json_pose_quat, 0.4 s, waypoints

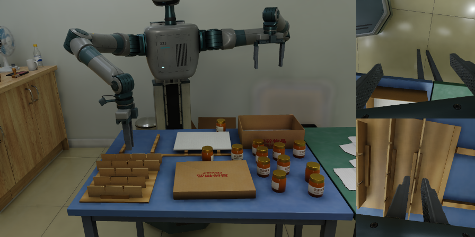R 689 -277 81, -1 0 -100, -97 24 0, 21. L 292 485 279, 0 0 -100, -2 100 0, 128. Base. Camera 1837 -228 603, -93 13 -35, 15 99 -5
{"right": {"position": [0.689, -0.277, 0.081], "rotation": [0.003, 0.617, -0.787, -0.001], "gripper": 0.021}, "left": {"position": [0.292, 0.485, 0.279], "rotation": [0.002, 0.008, -1.000, 0.000], "gripper": 0.128}, "base": [0.000, 0.000, 0.000]}

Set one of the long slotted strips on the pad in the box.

{"right": {"position": [0.690, -0.277, 0.035], "rotation": [0.002, 0.618, -0.787, 0.000]}, "left": {"rotation": [0.002, 0.007, -1.000, -0.001]}}
